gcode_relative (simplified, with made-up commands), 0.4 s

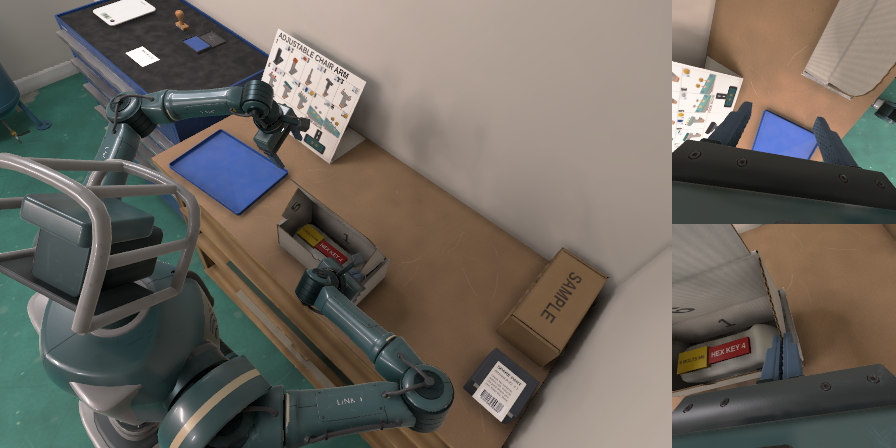R 481 -126 940, 74 -1 -68, -3 -100 -3, 2. L 549 199 1094, 36 -1 -93, -91 -23 -35, 80. Base. Camera 43 -411 1845, 46 38 -80, 70 -71 5

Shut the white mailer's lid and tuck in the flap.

T1 G91 G1 X0.0 Y-0.6 Z0.0 A-0.1 B0.0 C0.3 S0.2
T2 G91 G1 X12.1 Y-82.4 Z9.5 A4.4 B1.8 C-9.4 S79.8
